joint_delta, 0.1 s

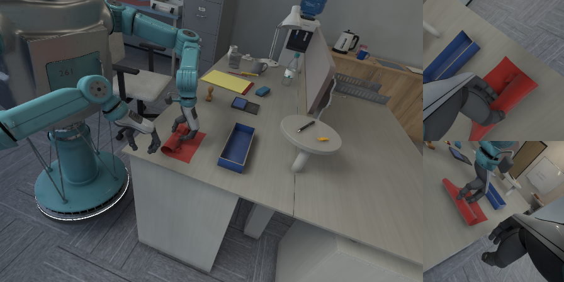R joints 77 38 -70 119 -133 75 -136, 517 -82 88, -1 0 -100, 85 53 -1, 30, tips 15 24 125, 21 70 126, 4 70 125. L joints 95 28 -92 90 75 -81 73, 532 105 33, -50 -8 -86, -85 -13 51, 25, tips 15 -26 125, 21 -65 125, 4 -66 125. Torso joints 172. Base. Camera 879 -477 561, -26 74 -62, 88 45 16

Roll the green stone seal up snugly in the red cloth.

R500500500499501499499501t500500500i500501500m500501500 L486455518366588466398485t501483496i500509498m500505499 B500500500
